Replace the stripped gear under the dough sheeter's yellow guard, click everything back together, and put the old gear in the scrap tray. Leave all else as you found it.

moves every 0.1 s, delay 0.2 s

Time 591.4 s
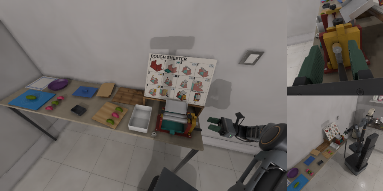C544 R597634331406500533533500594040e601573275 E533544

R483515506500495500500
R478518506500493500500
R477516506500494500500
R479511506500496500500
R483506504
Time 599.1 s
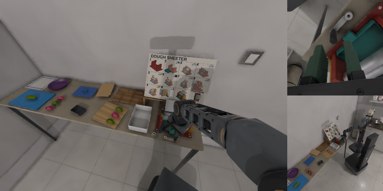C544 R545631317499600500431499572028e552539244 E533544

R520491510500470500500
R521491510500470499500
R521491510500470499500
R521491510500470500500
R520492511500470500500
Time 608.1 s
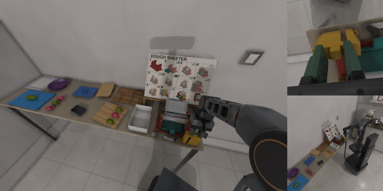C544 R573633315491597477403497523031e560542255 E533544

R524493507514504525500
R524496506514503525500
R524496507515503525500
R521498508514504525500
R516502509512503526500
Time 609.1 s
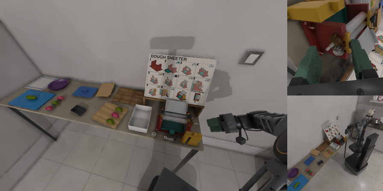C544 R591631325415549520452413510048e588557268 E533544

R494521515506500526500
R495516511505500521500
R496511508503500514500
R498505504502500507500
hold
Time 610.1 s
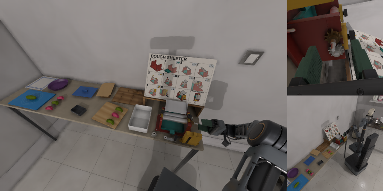C544 R588642333403501523499400499048e599577281 E533544

R480502503
R483500503
R488500503
R493500501
hold
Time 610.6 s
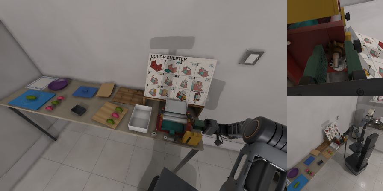C544 R578643335403501523499400499030e594575283 E533544

hold
hold
R500500500500500500470
hold
hold
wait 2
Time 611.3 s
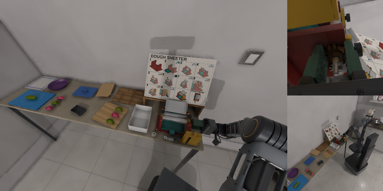C544 R577643335403501523499400499026e594575283 E533544

hold
hold
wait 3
R505500499
R512500498
R523500495
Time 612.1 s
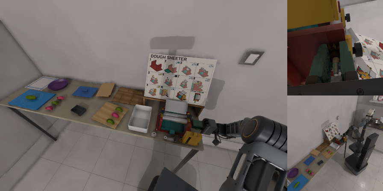C544 R577643335403501523499400499017e594575283 E533544

R527499493499500499500
R525490491498500492500
R520480488496499483500
R515471486495499476500
R510470487494500471500
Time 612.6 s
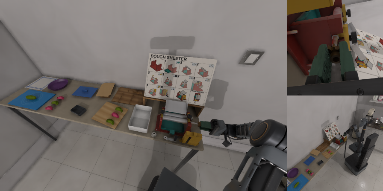C544 R589639331404513523487401503017e597571277 E533544

R499473490493500469500
R488478493493499469500
R480482496493499470500
R474484498493500470500
R466486500493500470500
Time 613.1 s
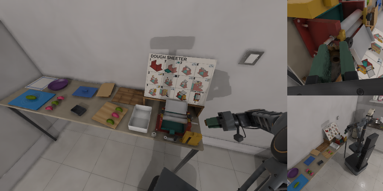C544 R587626326426565518437424514017e579549262 E533544

R458488501493500472500
R453494502494500478500
R449498503496500483500
R448502505497500489500
R447505506498500492500
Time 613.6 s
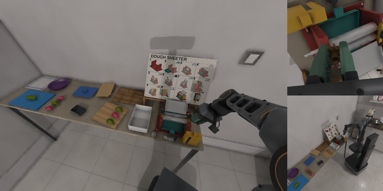C544 R565621327463593509410462521017e559541249 E533544

R447506506498500494500
R446506506498500495500
R447507506499500495500
R446507506499500495500
R447506506498500495500
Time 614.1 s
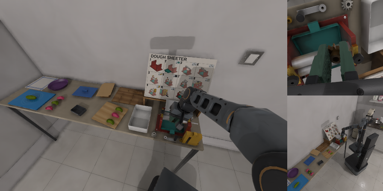C544 R536624330476597506405476522017e552541250 E533544

R447507506498500494500
R446507507498500494500
R446506507498500495500
R447507506498500495500
R448507506499500494500
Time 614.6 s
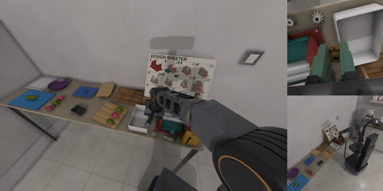C544 R506627333488599503403487522017e542545260 E533544

R447508506499500494500
R447511507498500495500
R452519508499500496500
R458529508499500497500
R465539508
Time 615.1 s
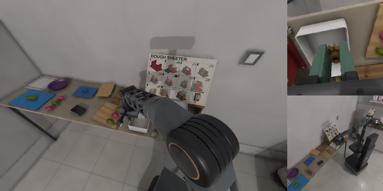C544 R478633337498600501403498523017e525555271 E533544

R473546508
R482546507500500500500
R488543505
R494536503
R499527501
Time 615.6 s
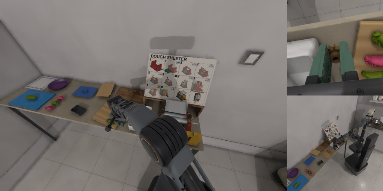C544 R465656340501600500403501522017e513571280 E533544

R502518500
R501511500
hold
hold
R500501499499500500515
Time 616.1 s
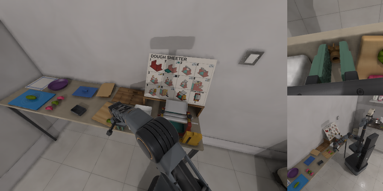C544 R464664341500600500403500522017e511575282 E533544

R499499499500500500511
R499499499500500500500
R500499500
hold
hold
hold
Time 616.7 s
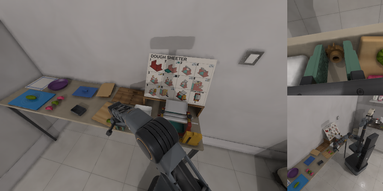C544 R464664340500600500403500522028e511575282 E533544

hold
R500489500
R500476500
R500460500
R503452499
R516455495
R532465490
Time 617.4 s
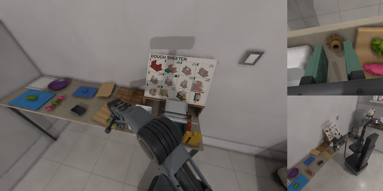C544 R464652340500600500403500522028e514569279 E533544

R545479486
R552491484
R554498483
R554500483
R554502483
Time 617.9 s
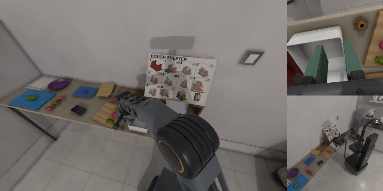C544 R485639334500600500403500522028e529553269 E533544

R553506484
R546519486
R537531488
R523532493
R512525496
